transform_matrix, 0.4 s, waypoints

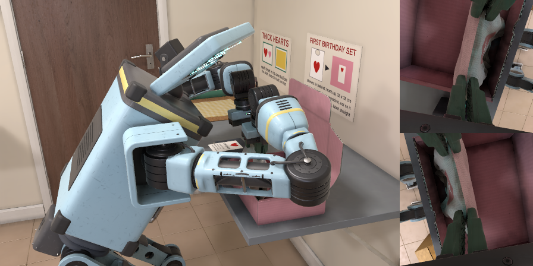R 401 -84 152, 9 26 -96, 100 -1 9, 6. L 400 10 153, 8 -12 -99, -100 0 -8, 5. Base. Camera -28 -1101 672, 21 90 -37, 97 -24 -4
right matrix: -0.016 0.996 0.085 0.401 0.966 -0.007 0.258 -0.084 0.258 0.086 -0.962 0.152; gripper: 0.006
left matrix: -0.015 -0.996 0.083 0.400 -0.993 0.004 -0.122 0.010 0.121 -0.084 -0.989 0.153; gripper: 0.005
base: 0.000 0.000 0.000

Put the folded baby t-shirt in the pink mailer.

right matrix: -0.072 0.936 0.345 0.482 0.972 -0.013 0.236 -0.086 0.225 0.353 -0.908 0.097; gripper: 0.004
left matrix: -0.051 -0.937 0.345 0.480 -0.992 0.006 -0.128 0.009 0.118 -0.349 -0.930 0.098; gripper: 0.000
